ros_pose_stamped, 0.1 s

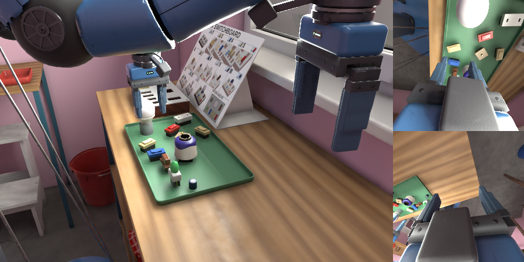R 570 -295 279, 0 0 -100, 0 -100 0, 94. L 358 142 124, 0 2 -100, 97 23 0, 53. Base. Camera 356 -625 457, 14 87 -46, 99 -17 -2
right_pose: {position: {x: 0.5696, y: -0.2946, z: 0.2792}, orientation: {x: 1.000, y: 0.000, z: 0.000, w: 0.000}}
right_gripper: {position: 0.0940}
left_pose: {position: {x: 0.3577, y: 0.1421, z: 0.1244}, orientation: {x: -0.621, y: -0.784, z: -0.009, w: 0.008}}
left_gripper: {position: 0.0527}
base: {forward: 0.0000, left: 0.0000, turn_left: 0.000}

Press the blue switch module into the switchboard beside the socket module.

right_pose: {position: {x: 0.5698, y: -0.2948, z: 0.2790}, orientation: {x: 1.000, y: 0.000, z: 0.000, w: 0.000}}
left_pose: {position: {x: 0.3599, y: 0.1033, z: 0.0917}, orientation: {x: -0.620, y: -0.785, z: -0.004, w: 0.005}}
base: {forward: 0.0001, left: -0.0001, turn_left: 0.000}
